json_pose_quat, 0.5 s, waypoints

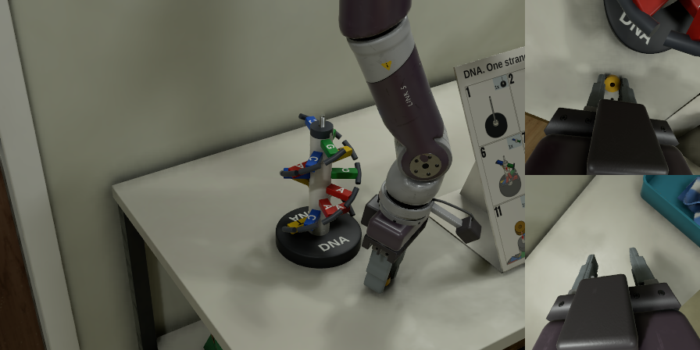R 276 -558 1005, 46 -37 -80, -63 -78 0, 60. L 171 386 817, 16 7 -99, 40 -92 0, 28. Base. Camera -444 941 1522, 72 -42 -55, -52 -86 -1
{"right": {"position": [0.276, -0.558, 1.005], "rotation": [0.105, 0.896, -0.317, 0.295], "gripper": 0.060}, "left": {"position": [0.171, 0.386, 0.817], "rotation": [0.017, -0.976, -0.201, -0.084], "gripper": 0.028}, "base": [0.000, 0.000, 0.000]}

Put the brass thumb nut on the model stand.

{"left": {"position": [0.164, 0.389, 0.873], "rotation": [0.009, -0.951, -0.304, -0.058], "gripper": 0.000}}
